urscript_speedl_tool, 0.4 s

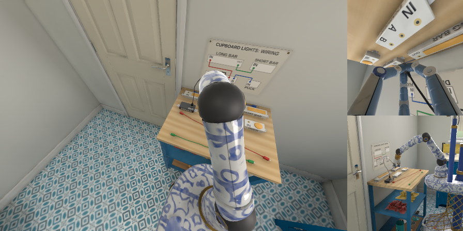R 307 544 510, 56 80 24, 1 -30 95, 6, tips 0 -7 144, 8 3 145, -16 5 144. Base. Camera 660, 0 80 60, 100 0 0

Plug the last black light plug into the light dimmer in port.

speedl(in_tool([0.075, -0.011, -0.036, -0.17, 0.15, 1.04]), a=5)
rq_move(255)
set_thumb([0.000, 0.000, 0.000])
set_index([0.000, 0.003, 0.000])
set_middle([0.003, 0.000, -0.002])
set_base([0.000, 0.000, 0.000])
